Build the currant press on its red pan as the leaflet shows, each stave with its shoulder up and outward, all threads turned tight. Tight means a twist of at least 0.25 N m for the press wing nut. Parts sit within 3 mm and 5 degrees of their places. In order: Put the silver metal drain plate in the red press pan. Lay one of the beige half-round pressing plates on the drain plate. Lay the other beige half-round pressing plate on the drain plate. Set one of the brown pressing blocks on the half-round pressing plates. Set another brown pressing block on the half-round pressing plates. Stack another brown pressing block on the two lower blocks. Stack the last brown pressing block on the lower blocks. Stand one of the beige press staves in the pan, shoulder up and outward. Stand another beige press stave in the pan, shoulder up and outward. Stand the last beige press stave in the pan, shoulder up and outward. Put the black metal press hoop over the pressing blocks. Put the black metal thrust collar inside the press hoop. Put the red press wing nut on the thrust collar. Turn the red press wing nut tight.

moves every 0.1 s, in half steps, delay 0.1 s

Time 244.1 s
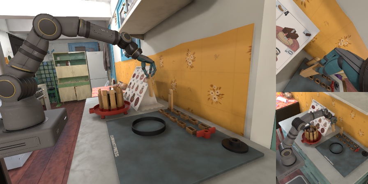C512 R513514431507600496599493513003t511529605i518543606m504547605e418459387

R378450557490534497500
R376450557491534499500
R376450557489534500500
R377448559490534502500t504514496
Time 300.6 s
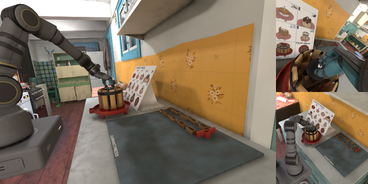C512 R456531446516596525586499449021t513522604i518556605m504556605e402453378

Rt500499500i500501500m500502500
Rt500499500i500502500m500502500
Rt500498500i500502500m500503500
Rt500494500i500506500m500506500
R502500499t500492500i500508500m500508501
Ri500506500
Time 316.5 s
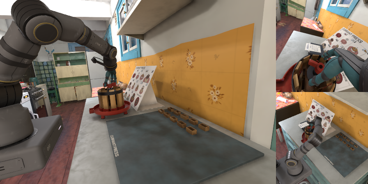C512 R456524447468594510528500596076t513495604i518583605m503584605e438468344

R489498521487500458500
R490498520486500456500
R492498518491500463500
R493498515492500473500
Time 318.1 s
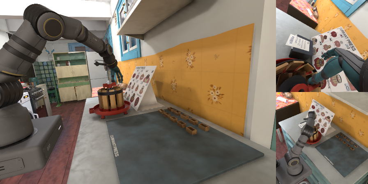C512 R466525460500600500537500593073t515497605i517583605m503584605e430462364

R498498441500506500500t496499499e479478454
R480498445500506500500t496497499
R462500459500506500500t497495499
R452500473500506500500t498494499
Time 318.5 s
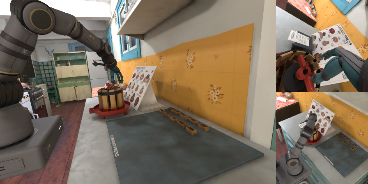C512 R466525451500600500541500591071t511500605i517583605m503584605e428458357

R447500494498506501500t500494499
R447500513498506501500t502494499
R456500531500508500500
R469500543500508500500t504497500
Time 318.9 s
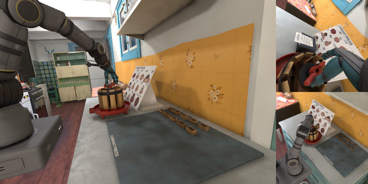C512 R457525450500600500544500590077t509494604i517583605m503584605e420454356

R489498553500508500500t504499500
R509498554500506500500t505501500
R530500549500506500500t504503501
R545500537502506499500
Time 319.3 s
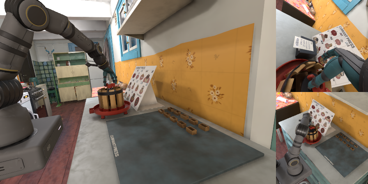C512 R455525459500600500548500588080t513491603i517583605m503584605e420455363

R555500518500508500500t502504501
R560500502502508499500t501505501
R556500480500508500500t499506501
R550500463502506499500
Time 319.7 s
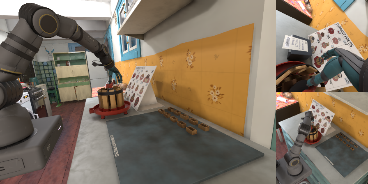C512 R464525462500600500551500586077t517493604i517583605m503584605e425459367

R534500447500506500500t496504501
R519500440500506500500t495502501
R495500440500506500500t494500500
R477498447500506500500
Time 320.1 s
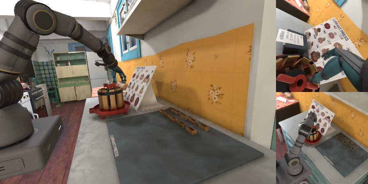C512 R469525454500600500555500584072t515499606i517583605m503584605e425458363

R460500459500506500500t496496499
R451500475500506500500
R447500496500508500500t499494499
R448500515t501495499
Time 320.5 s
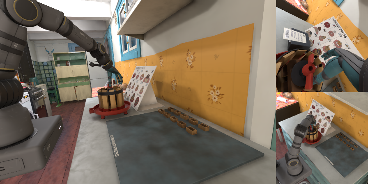C512 R463525448500600501558499582073t509498605i517583605m503584605e417453359

R457500535498506501500t502495499
R472500546498506501500t504496499
R492498554500508500500
R511498554500508500500t505500500
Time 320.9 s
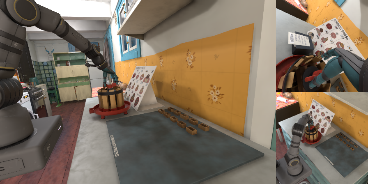C512 R456525454500600500561500579078t509492604i517583605m503584605e414452362

R532500546500508500500e542528534
R546500534500508500500t504503501
R557500516502508499500t503504501
R561500497502506499500t501505501
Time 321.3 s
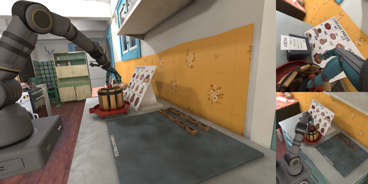C512 R461525461500600499564501577080t514491603i517583605m503584605e420456368

R555500476502506499500t500506501
R549500459500506500500t498505501
R532500446500508500500t497504501
R514500440500506500500t496503501
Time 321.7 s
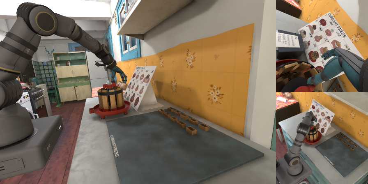C512 R470526458500600500567500574075t517496604i517583605m503584605e423458368

R492500441500506500500t495501500
R475500447500506500500t494499500
R459500462500506500500t495497499
R449500478500506500500t496495499
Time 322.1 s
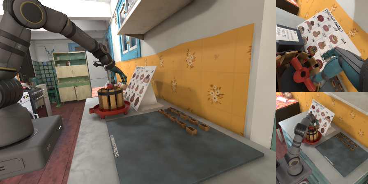C512 R468526448500600501571499571070t511500605i517583605m503584605e416452362

R446500498500506500500t499494499
R449500518500506500500t500494499
R460500536500508500500t502494499
R475498547t503496499
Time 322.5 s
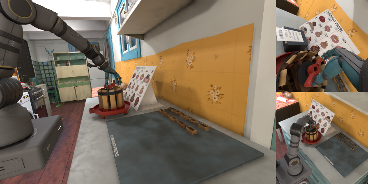C512 R460526448501600501573499569075t509496604i517583605m503584605e411450362

R494498553500508500500t504497499
R515500552500508500500t505499500
R533500545500508500500t505501501
R548500532500506500500t504503501
